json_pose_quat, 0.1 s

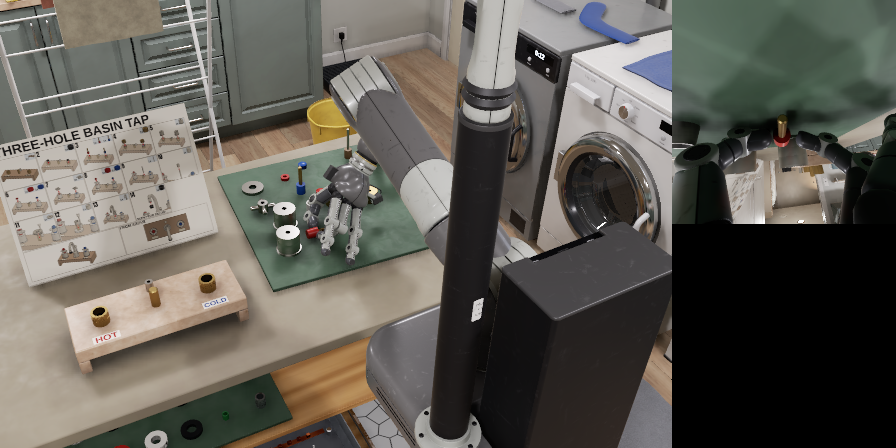R 645 27 20, -6 67 -74, -99 6 14, 29, tips 0 -27 158, 30 125 156, 0 25 160, -30 116 164. Base. Camera -552 558 1054, 71 -35 -61, -45 -89 -2
{"arm": {"position": [0.645, 0.027, 0.020], "rotation": [0.215, -0.621, 0.695, 0.292], "gripper": 0.029, "thumb": [0.000, -0.027, 0.158], "index": [0.030, 0.125, 0.156], "middle": [0.000, 0.025, 0.160], "ring": [-0.030, 0.116, 0.164]}, "base": [0.000, 0.000, 0.000]}

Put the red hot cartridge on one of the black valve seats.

{"arm": {"position": [0.645, 0.027, 0.021], "rotation": [0.215, -0.621, 0.695, 0.293], "thumb": [0.000, -0.028, 0.158], "middle": [0.000, 0.024, 0.160], "ring": [-0.030, 0.122, 0.159]}}
